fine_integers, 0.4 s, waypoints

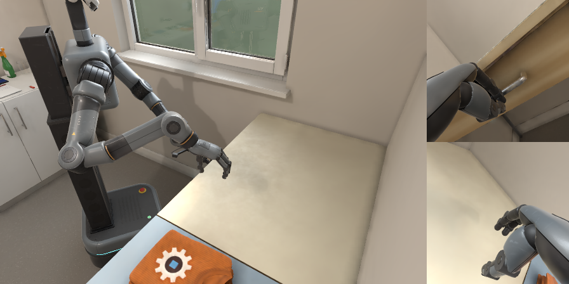R 382 -579 274, 8 -5 -100, 86 -50 10, 68, tips 17 4 124, 27 89 125, 6 89 125, -16 89 121. L 493 -291 42, 44 -44 -78, -54 56 -62, 0, tips 17 -39 123, 24 -51 124, 6 -47 123, -13 -51 121. Base. Camera 121 -1280 911, 29 77 -57, 93 -36 -2
38249,-57869,27433,26492,15268,742,6809,1698,417,12380,2737,8855,12484,560,8896,12480,-1634,8883,12123,49291,-29118,4241,-10307,25489,-8843,0,1691,-3947,12306,2383,-5097,12426,560,-4746,12291,-1294,-5117,12079,0,0,0

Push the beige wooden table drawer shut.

38135,-57610,27633,26455,15301,715,9493,1695,-1170,12283,2847,10358,12490,560,10584,12483,-1743,10178,12129,48462,-27938,4241,-10282,25584,-8670,5598,1691,-148,12510,2787,-9341,12637,560,-9524,12722,-1598,-8959,12494,-84,-1,0
